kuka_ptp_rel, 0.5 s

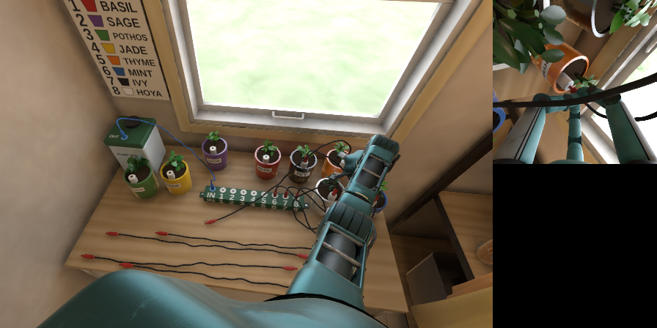R joints -6 49 48 4 -87 -29, 731 135 158, 64 44 -63, 51 38 77, 0, tips 0 2 144, 11 6 151, -10 6 151. Torso joints 685. Base. Head 41 52. Camera 85 50 814, 47 41 -78, 66 -75 0

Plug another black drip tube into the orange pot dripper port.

PTP_REL {A1 -0.05, A2 0.51, A3 -3.30, A4 -0.01, A5 2.71, A6 -0.14}
GRIP(23.7)
